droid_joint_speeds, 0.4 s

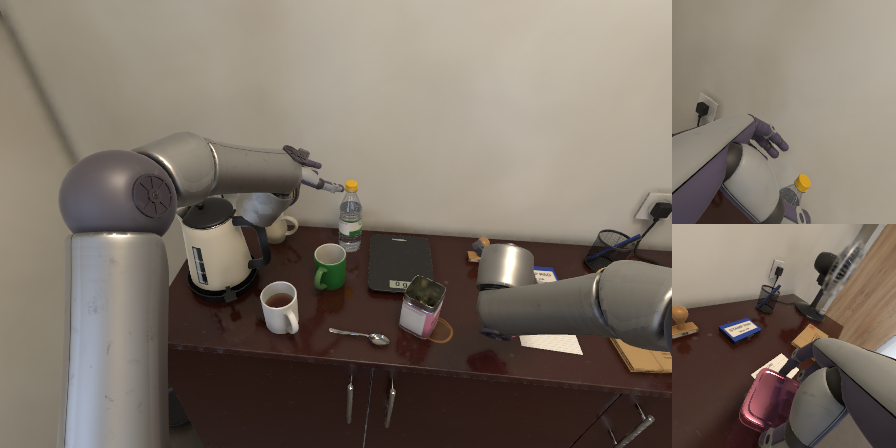R joints -18 48 105 -84 53 146, 623 -145 108, 16 9 -98, 51 -86 1, 42, tips 16 5 137, 27 96 139, 6 32 79, -11 28 71. L joints 2 32 88 41 -15 15, 721 307 284, 73 -51 -46, -57 -82 0, 80, tips 17 -3 137, 27 -100 138, 5 -100 138, -16 -100 134. Camera 50 30 726, 73 28 -62, 35 -94 0

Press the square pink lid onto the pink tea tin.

[-0.07, -0.19, 0.11, -0.19, -0.31, -0.45, 0.74, 0.000, 0.000, 0.000, 0.000, 0.000, 0.000, 0.000, 0.000, 0.000, 0.000, 0.000, 0.000, 0.00, 0.00, 0.00, 0.00, 0.00, 0.00, 0.24, 0.000, 0.000, 0.000, 0.000, 0.000, 0.000, 0.000, 0.000, 0.000, 0.000, 0.000, 0.000]
